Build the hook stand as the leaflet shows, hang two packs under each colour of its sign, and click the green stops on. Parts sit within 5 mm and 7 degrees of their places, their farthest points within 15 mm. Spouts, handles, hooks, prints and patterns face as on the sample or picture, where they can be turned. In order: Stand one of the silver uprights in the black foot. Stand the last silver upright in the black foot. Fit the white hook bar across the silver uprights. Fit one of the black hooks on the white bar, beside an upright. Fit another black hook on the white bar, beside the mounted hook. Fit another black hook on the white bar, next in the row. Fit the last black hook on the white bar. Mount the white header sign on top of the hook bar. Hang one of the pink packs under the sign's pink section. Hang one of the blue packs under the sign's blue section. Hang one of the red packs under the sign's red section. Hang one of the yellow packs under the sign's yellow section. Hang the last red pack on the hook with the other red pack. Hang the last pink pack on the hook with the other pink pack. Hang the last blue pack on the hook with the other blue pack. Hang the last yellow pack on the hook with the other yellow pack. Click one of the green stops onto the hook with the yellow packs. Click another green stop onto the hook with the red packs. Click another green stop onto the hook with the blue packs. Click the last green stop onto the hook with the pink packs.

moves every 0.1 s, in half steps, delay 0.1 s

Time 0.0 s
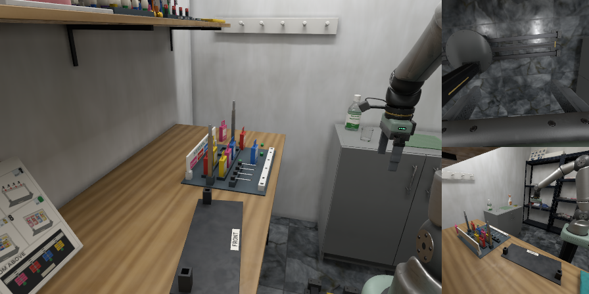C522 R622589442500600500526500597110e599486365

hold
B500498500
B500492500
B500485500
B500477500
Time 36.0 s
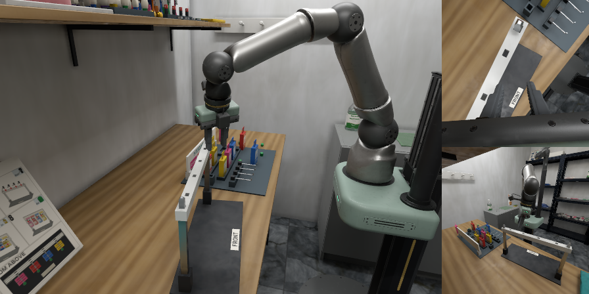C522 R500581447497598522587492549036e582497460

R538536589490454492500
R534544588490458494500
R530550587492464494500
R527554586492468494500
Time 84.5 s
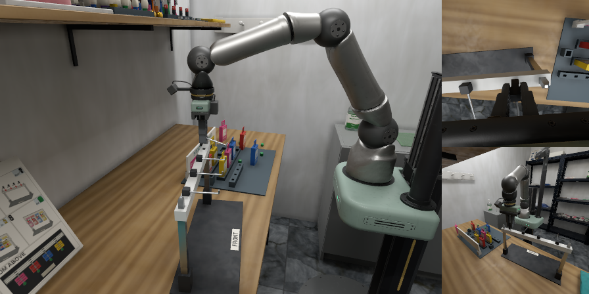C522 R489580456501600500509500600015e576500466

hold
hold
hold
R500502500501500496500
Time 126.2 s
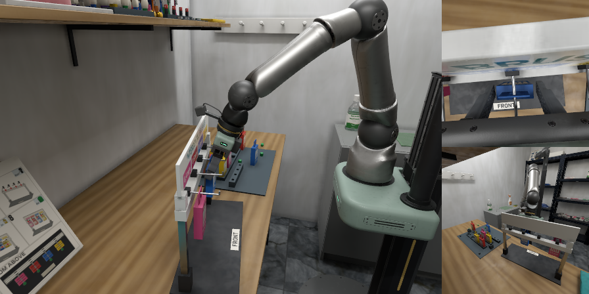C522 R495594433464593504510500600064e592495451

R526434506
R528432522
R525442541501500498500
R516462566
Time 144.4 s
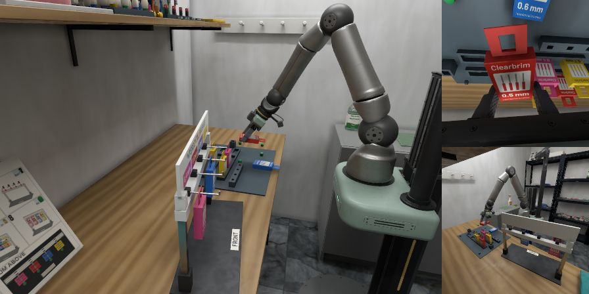C522 R525612551442581505494501400051e595495506

R443428434511458518500
R442430430513456518500
R443432428514456517500
R445436427514456517500
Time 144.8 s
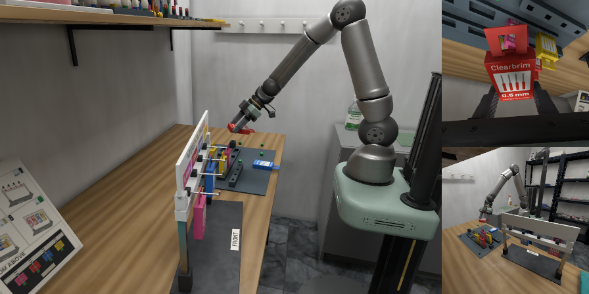C522 R513596536432573491525512404051e600490499

R444438425517456518500
R446440425519456518500
R447440420521458518500
R447442420525458517500
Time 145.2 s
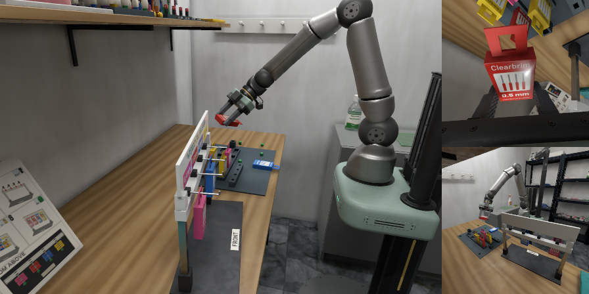C522 R501583519429566477553529420051e602489494

R451442419527458516500
R453444419527458516500
R455448416527458516500
R457448416529460516500
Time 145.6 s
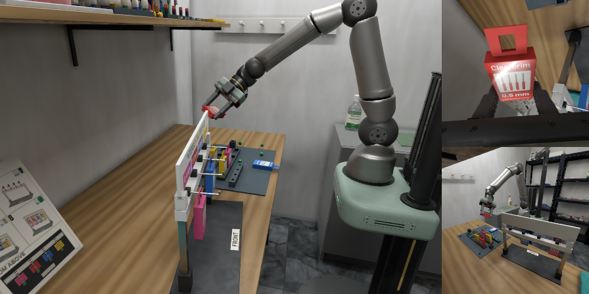C522 R491572503429563468568548444051e603488490

R461448415532462515500
R462450413535462516500
R466452412535464516500
R470454411534464514500
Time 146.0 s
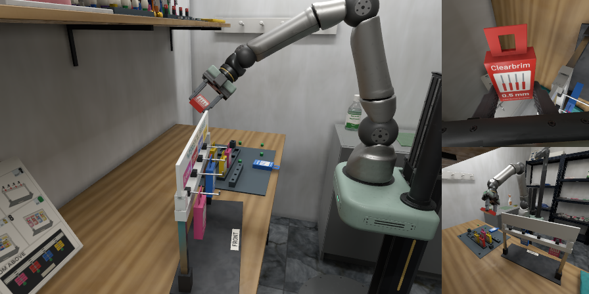C522 R483560484433564463573566480051e603487486

R474454410536466514500
R476458409539468515500
R481462408541470515500
R485464407541470515500
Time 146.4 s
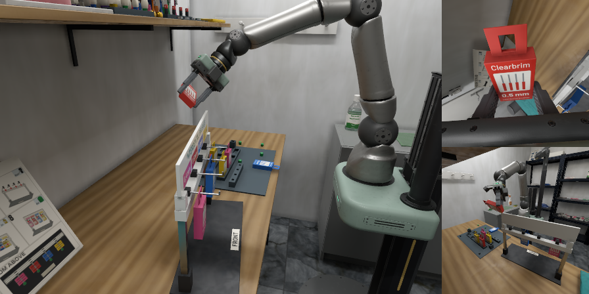C522 R476549461435567465563574524051e602487481

R491468403543472514500
R497472404543474516500
R503478404543476516500
R510486407545478516500
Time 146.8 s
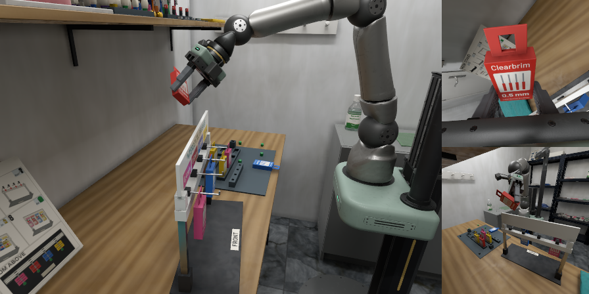C522 R475543440434570473546567558051e601487474

R520498406547480515500
R531508410547480515500
R544524419545484516500
R553540429541486515500
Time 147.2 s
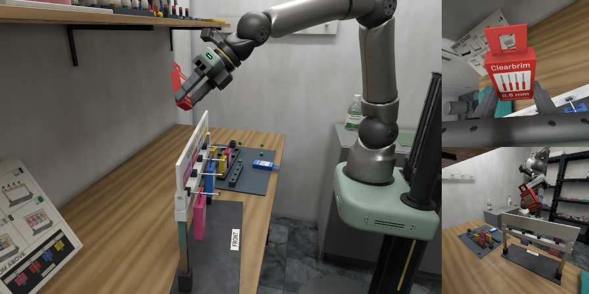C522 R480543420429569487529546584051e603487465

R560552442534488514500
R564564458530492513500
R567572469525494510500
R565578478521494509500
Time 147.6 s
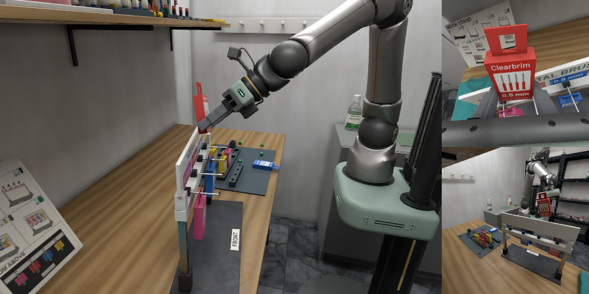C522 R494556408422563498518525595051e609487458

R561582489519494510500
R558586494516496508500
R553590499512498507500
R546594503512498507500
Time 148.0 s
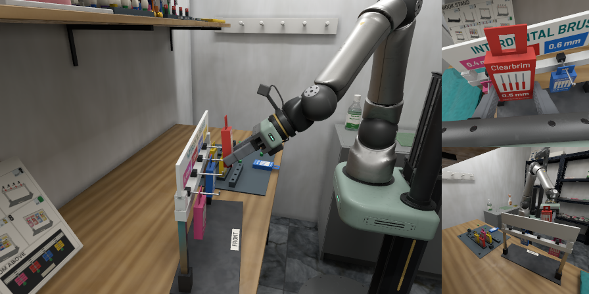C522 R507574406418557503513513598051e612488452

R535594508512496507500
R519592512512498507500
R496582516510498506500
R475568514509498504500
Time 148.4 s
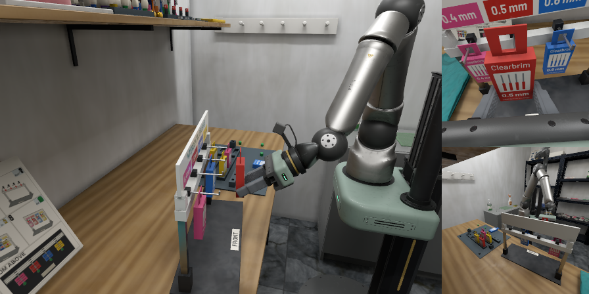C522 R513595408415552506510505599051e607492442

R468544512509500504500
R475524508
R488510503
R496502501
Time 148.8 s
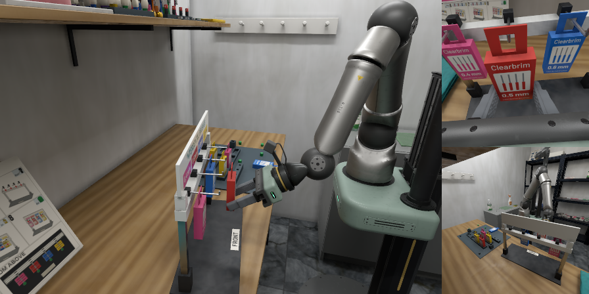C522 R508603410414550509510500599051e600499434

R500500500
hold
R498500500
R490506500
R480512501e490512486
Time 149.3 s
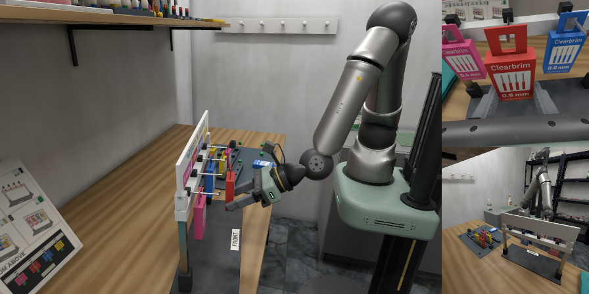C522 R507604410414550508510501599051e599499433

R466510502
R455506503
R450506506
R456510505
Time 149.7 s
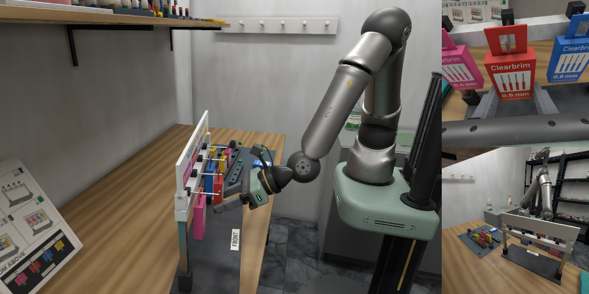C522 R499606411414550509510501599051e596502431

R466510504
R474510502500500500513
R486504501
R496502501
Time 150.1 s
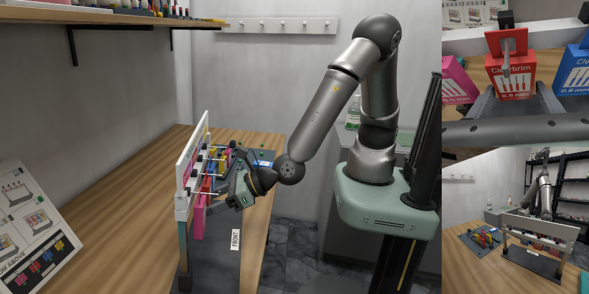C522 R492608411414550509510501599064e590505430

hold
R502500500
R512494497
R524486496
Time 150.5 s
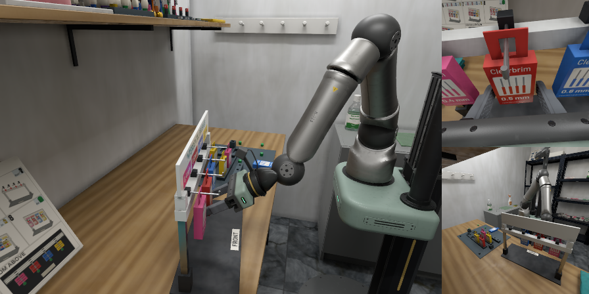C522 R492608411414550509510500599064e590505430

R536478497500500498500
R543474500499500494500e539472515
R539484509499502486500e534472520
R528494520496506476500
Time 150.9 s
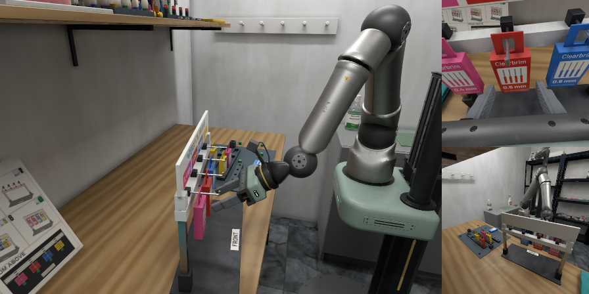C522 R500603411415553508510501599064e596501433

R525502550494508468500
R533502574493508463500
R535502592495506464500
R533504601496504468508
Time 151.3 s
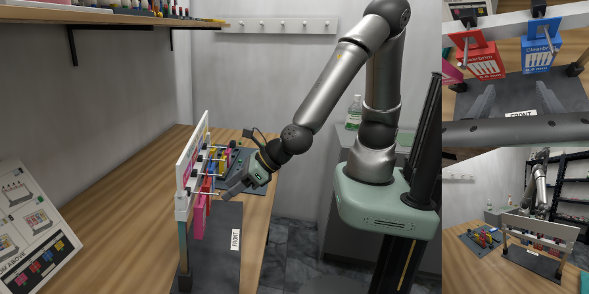C522 R507603424431572510516502599064e600494443

R532504605499504469500
R529504608499504471500
R522504608498504476500
R517504609499504480500
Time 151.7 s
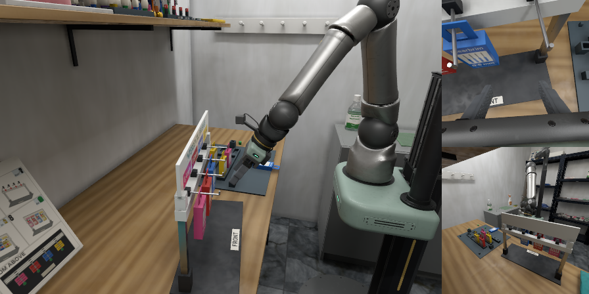C522 R513604447448585510519500598072e602489459

R508504607498502482500
R498506608499502486500
R487506608500502490500
R484506609498502492500
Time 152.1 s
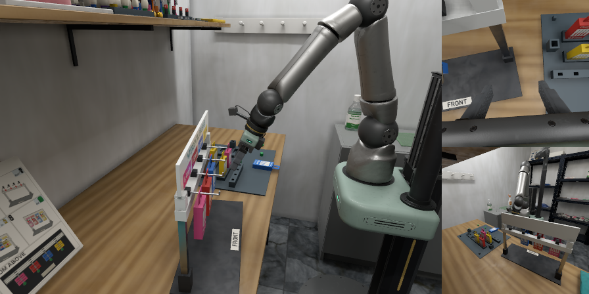C522 R514605468458590510521499598072e601487471

R482508610498502492500
R481508608498502492500
R481508606499500494500
R481508608499500494500
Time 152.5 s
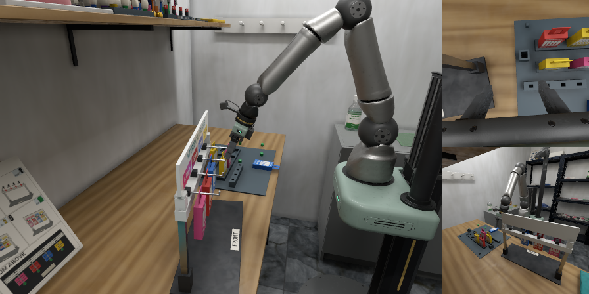C522 R509606494464593509522499597072e596489483

R481510608497502495500
R479510606497502495500
R479512606499502494500
R478514604499502494500
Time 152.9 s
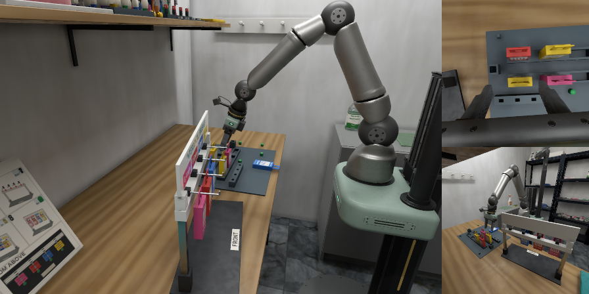C522 R505608518468595507523500597072e591493496

R480518595499502494500
R481520583499502494500
R486518559499502494500
R490514535
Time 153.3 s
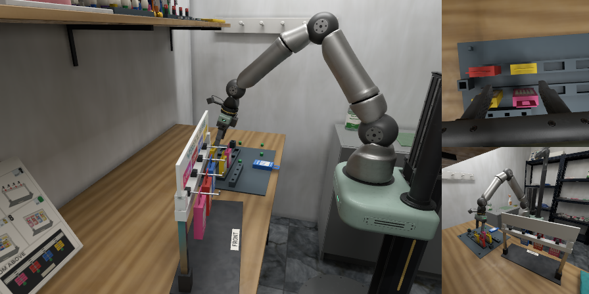C522 R500612537473596506525501597072e585501508

R496508516
hold
hold
hold
R498506500
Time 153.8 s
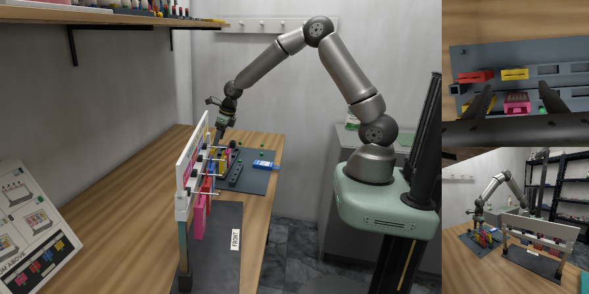C522 R499614541474596506525500597072e583503511

R494516501
R488530503502502500500
R484540504
R484546502500502500500
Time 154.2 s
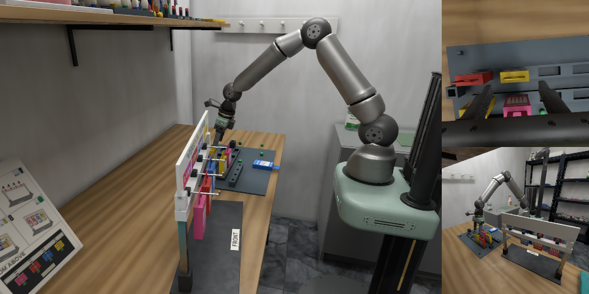C522 R498617541474596507526500597072e580505512

R487546505
R490534502
R494522499
hold
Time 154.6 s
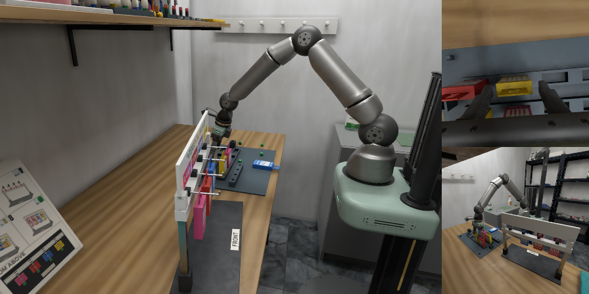C522 R495627542474596507526500596072e574511514

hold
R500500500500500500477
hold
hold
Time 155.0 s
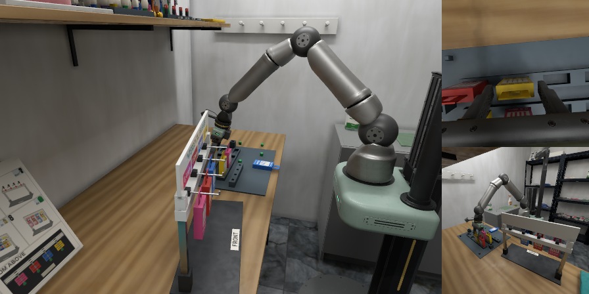C522 R495628542474596507526500596069e574511514

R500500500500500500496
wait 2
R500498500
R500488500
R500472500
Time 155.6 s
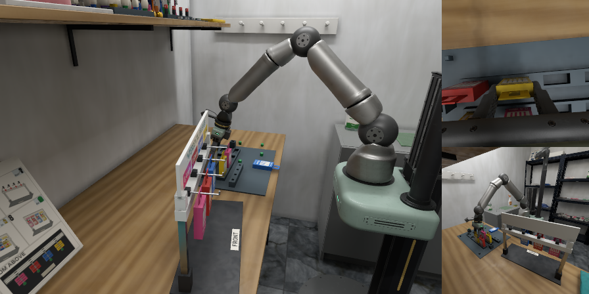C522 R495627542474596507526500596051e574511514

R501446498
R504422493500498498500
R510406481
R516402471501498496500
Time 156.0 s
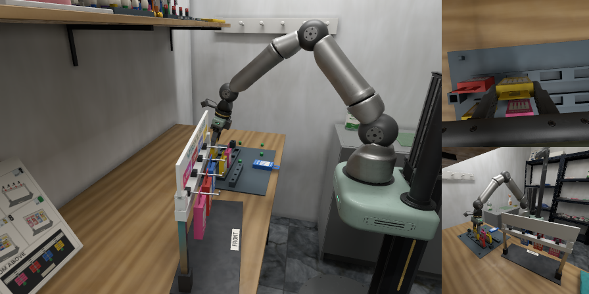C522 R495614540475596507526500597051e578506512

R526410454503496495500
R533424440502494493500
R542446426500492492500
R547470416500492492500
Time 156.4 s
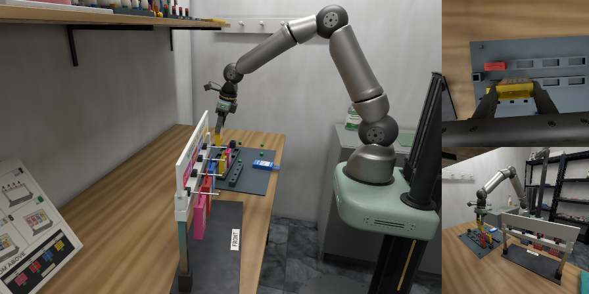C522 R502595530478597508522497597051e589496502

R548502412501492494500
R544528411501492494500
R535540409499492496500
R528536405498494500500
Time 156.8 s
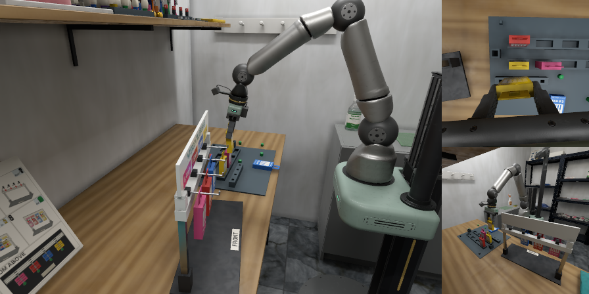C522 R512597510482598507516496599051e596490493

R518520399499496502500
R511506394499496504500
R505490394499496504500
R501480397497498505500
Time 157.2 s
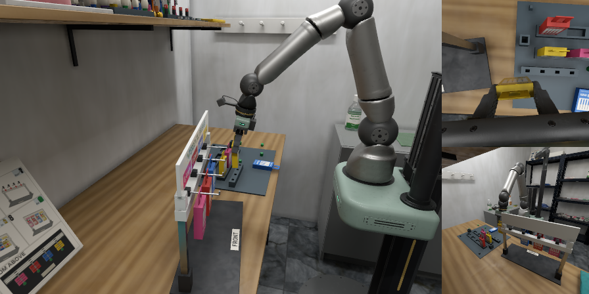C522 R516601487479598506513497599051e599488485

R497474398497498505500
R496470398499498504500
R491468405499498504500
R488472417497498505500
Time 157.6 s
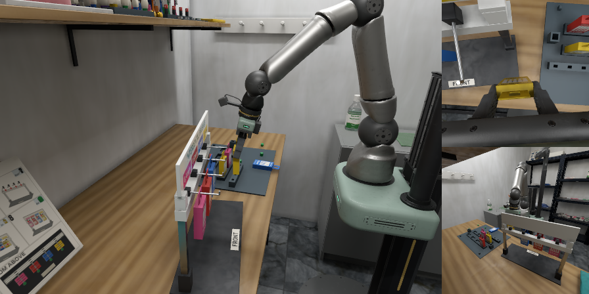C522 R515595465476597504511498599051e602487479

R488482441
R489490466499498502500
R492496485
hold
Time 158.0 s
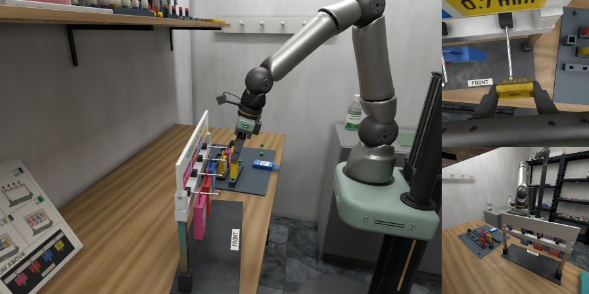C522 R513591454474597503510500599051e602487476

hold
hold
R490506502e488506509
R478510503502500500500
R464510505
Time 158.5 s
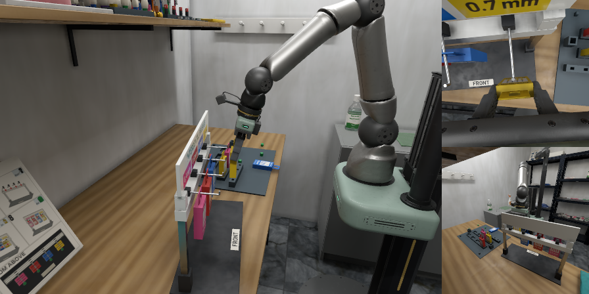C522 R512591454473596503510500600051e600488476

R453504503
R452506506
R456510505
R466510502
